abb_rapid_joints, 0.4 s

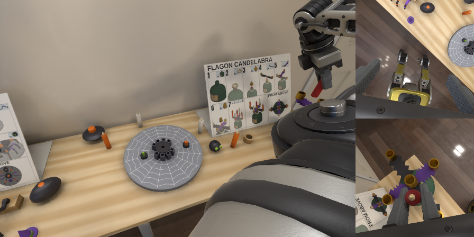R joints 61 124 -71 95 -105 100 -62, 71 -694 1068, -47 -31 -82, -56 83 0, 19. L joints 151 12 -122 72 -31 99 -132, 399 64 1299, 0 0 -100, 0 -100 0, 110. Torso joints 438. Base. Head -48 41. Camera 96 -62 1319, 50 -56 -66, -74 -67 0
T_ROB_R: MoveAbsJ [60.9,123.5,-71.1,94.6,-105.0,100.1,-61.8], vmax, fine, tool0;
T_ROB_R: g_MoveTo 19.0;
T_ROB_L: MoveAbsJ [151.1,11.6,-122.2,72.3,-30.6,98.9,-132.3], vmax, fine, tool0;
T_ROB_L: g_MoveTo 110.0;
Set_torso [438.4];
Set_base [0.0,0.0,0.0];
Set_head [-48.0,41.2];

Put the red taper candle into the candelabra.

T_ROB_R: MoveAbsJ [59.7,121.0,-74.4,82.4,-104.8,97.5,-63.4], vmax, fine, tool0;
T_ROB_R: g_MoveTo 13.1;
T_ROB_L: MoveAbsJ [151.1,11.6,-122.2,72.4,-30.6,98.9,-132.3], vmax, fine, tool0;
Set_base [-0.2,0.0,0.0];
